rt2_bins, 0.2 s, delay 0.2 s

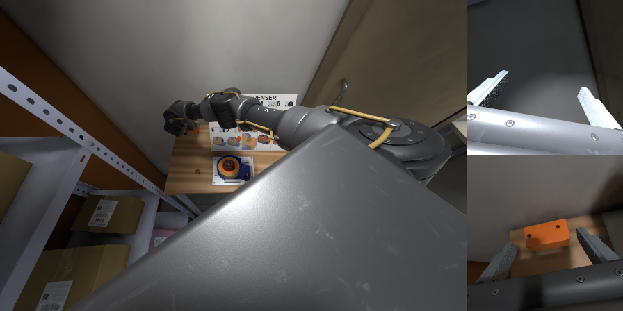R 725 -179 84, 58 -39 -72, -56 -83 0, 95. L 426 -267 1018, 45 -89 -2, -72 -35 -60, 110. Base. Head -36 60. Camera 104 -40 748, 41 -29 -87, -59 -81 0

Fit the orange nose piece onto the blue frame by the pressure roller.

0 131 125 122 128 128 128 34 128 128 128 128 128 128 0 128 128 128 128 128
